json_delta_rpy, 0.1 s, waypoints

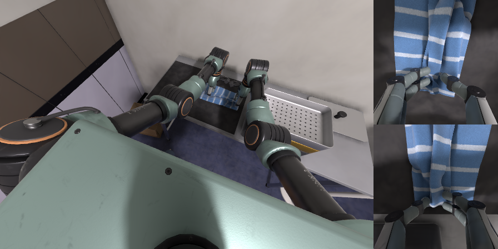R 647 -83 828, 2 0 -100, 100 1 2, 23, tips 0 -20 145, 12 20 146, -12 21 146. L 659 85 828, 2 0 -100, -100 -1 -2, 19, tips 0 17 144, 12 -18 146, -12 -18 145. Base. Camera 114 24 1426, 42 17 -89, 37 -93 0

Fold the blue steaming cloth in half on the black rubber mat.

{"right": {"position": {"x": 0.7, "y": -0.2, "z": -5.2}, "rotation": {"roll": 0.0, "pitch": -0.1, "yaw": 0.0}, "grip": 0.23, "thumb": {"thumb_x": 0.0, "thumb_y": -3.8, "thumb_z": 1.2}, "index": {"index_x": 0.0, "index_y": 2.6, "index_z": 0.6}, "middle": {"middle_x": 0.0, "middle_y": 1.6, "middle_z": 0.7}}, "left": {"position": {"x": -0.1, "y": 0.1, "z": -5.7}, "rotation": {"roll": 0.0, "pitch": -0.1, "yaw": 0.0}, "grip": 0.21, "thumb": {"thumb_x": 0.0, "thumb_y": 4.7, "thumb_z": 1.3}, "index": {"index_x": 0.0, "index_y": -3.0, "index_z": 1.0}, "middle": {"middle_x": 0.0, "middle_y": -3.0, "middle_z": 1.0}}, "base": {"forward": -0.6, "left": 0.2, "turn_left": 0.0}}
